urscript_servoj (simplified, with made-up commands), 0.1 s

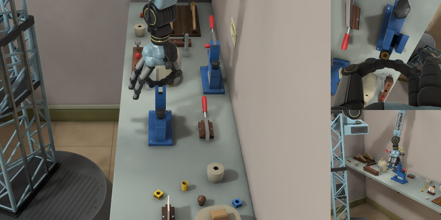R joints -6 67 7 123 36 -11 116, 493 104 146, 0 0 -100, -80 -60 0, 0, tips 0 -11 156, 30 91 178, 0 5 158, -30 93 177. Torso joints 863. Base. Camera 1033 -1218 1136, -29 74 -61, 93 37 1
servoj([-0.1054, 1.1621, 0.1266, 2.1416, 0.6298, -0.1954, 2.0315])
rq_move(255)
set_thumb([0.000, -0.011, 0.156])
set_index([0.030, 0.091, 0.178])
set_middle([0.000, 0.005, 0.158])
set_ring([-0.030, 0.093, 0.177])
set_torso([0.863])
set_base([0.000, 0.000, 0.0000])

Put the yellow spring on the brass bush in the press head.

rq_move(179)
set_thumb([0.000, -0.050, 0.180])
set_index([0.030, 0.108, 0.169])
set_middle([0.000, 0.044, 0.182])
set_ring([-0.030, 0.112, 0.167])
set_base([0.000, 0.000, -0.0003])
